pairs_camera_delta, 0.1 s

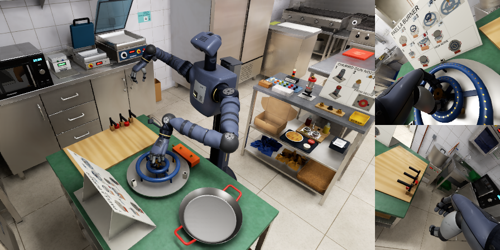R -332 -311 1651, -2 81 58, -86 28 -42, 36, tips 15 22 124, 21 72 125, 4 73 126, -13 73 122, -28 75 110. L -155 186 1211, -2 81 59, 46 -52 73, 25, tips 15 -25 124, 24 -65 125, 6 -66 125, -10 -40 65, -21 -39 59. Base. Camera 1819, 2 -81 -59

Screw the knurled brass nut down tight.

R: position x=+0 y=+0 z=+0 rotation rx=+0.0 ry=+0.0 rz=+0.1 grip=-1 thumb thumb_x=+0 thumb_y=+0 thumb_z=+0 index index_x=+0 index_y=-1 index_z=+0 middle middle_x=+0 middle_y=+0 middle_z=+0 little little_x=+0 little_y=+0 little_z=+0 | L: position x=+1 y=+0 z=+0 rotation rx=-0.5 ry=+21.5 rz=+15.5 grip=-17 thumb thumb_x=+2 thumb_y=-25 thumb_z=-9 index index_x=-1 index_y=+12 index_z=-4 middle middle_x=-1 middle_y=+10 middle_z=-4 ring ring_x=+0 ring_y=+0 ring_z=-3 little little_x=+1 little_y=+0 little_z=-3 | base forward=+0 left=+0 turn_left=+0.0
